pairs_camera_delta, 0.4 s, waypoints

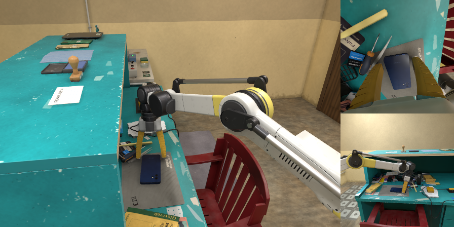R -78 178 1010, 1 97 23, 100 -3 5, 83. Camera 638, 0 -89 -46

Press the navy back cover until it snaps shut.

position x=+2 y=+10 z=-42 rotation rx=+10.0 ry=-0.2 rz=+0.5 grip=-1
